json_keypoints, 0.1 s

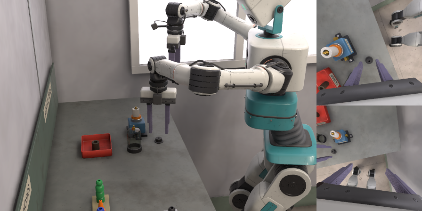R 439 -40 199, 0 0 -100, 0 -100 0, 128. L 457 218 51, 0 0 -100, -100 -9 0, 50. Camera 176 1584 748, 19 -90 -39, -98 -20 -1
{"right": {"points": [438.7, -39.8, 319.3, 438.7, 34.4, 199.4, 438.7, -113.6, 199.2]}, "left": {"points": [456.4, 218.3, 171.4, 421.8, 214.9, 51.3, 491.6, 221.5, 51.4]}}

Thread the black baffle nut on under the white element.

{"right": {"points": [438.4, -39.7, 319.4, 438.4, 34.4, 199.5, 438.5, -113.6, 199.4]}, "left": {"points": [457.6, 219.0, 167.0, 422.3, 214.9, 47.2, 492.0, 222.5, 46.9]}}
